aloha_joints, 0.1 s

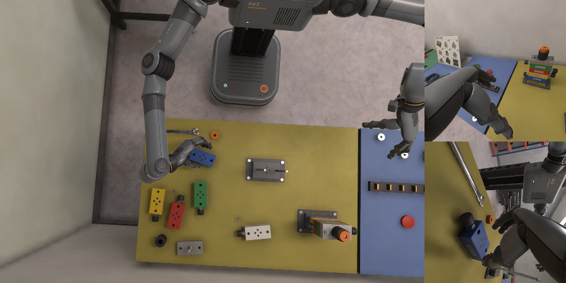R joints 57 43 -30 57 115 -113 -152, 606 -203 63, 17 70 -70, -97 24 0, 63, tips 17 7 124, 27 86 125, 6 87 125, -16 87 121. L joints 17 91 14 110 -105 88 -103, 519 347 274, 26 -29 -92, -68 -73 4, 96, tips 17 13 122, 29 -106 123, 6 -107 125, -18 -107 121. Torso joints 545. Base. Camera 646 -154 1126, -9 -1 -100, -8 100 0
[0.298, 1.582, 0.253, 1.923, -1.838, 1.543, -1.798, 1.00, 0.017, 0.013, 0.122, 0.029, -0.106, 0.123, 0.006, -0.107, 0.125, -0.018, -0.107, 0.121, 1.000, 0.756, -0.530, 0.987, 2.015, -1.978, -2.653, 0.65, 0.017, 0.007, 0.124, 0.027, 0.086, 0.125, 0.006, 0.087, 0.125, -0.016, 0.087, 0.121, 0.545, 0.000, 0.000, 0.000]

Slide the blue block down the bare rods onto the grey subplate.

[0.298, 1.583, 0.252, 1.923, -1.838, 1.543, -1.798, 1.00, 0.017, 0.013, 0.122, 0.029, -0.106, 0.124, 0.006, -0.107, 0.125, -0.018, -0.107, 0.121, 0.999, 0.752, -0.532, 0.982, 2.011, -1.977, -2.657, 0.66, 0.017, 0.007, 0.124, 0.027, 0.086, 0.125, 0.006, 0.088, 0.125, -0.016, 0.086, 0.121, 0.545, 0.000, 0.000, 0.000]
